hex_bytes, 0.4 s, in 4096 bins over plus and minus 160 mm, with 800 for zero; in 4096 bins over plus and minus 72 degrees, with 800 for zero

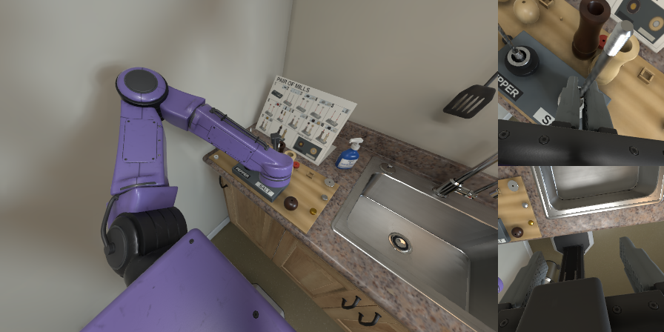R 480 117 170, 0 100 0, 76 0 -66, 94. L 98 464 408, 15 72 68, 98 0 -22, 11. Base. Head 41 49. Camera 603, 0 75 66, 100 0 0

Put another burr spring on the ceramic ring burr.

800800800800800800000700800900800800800FFF800800800800800
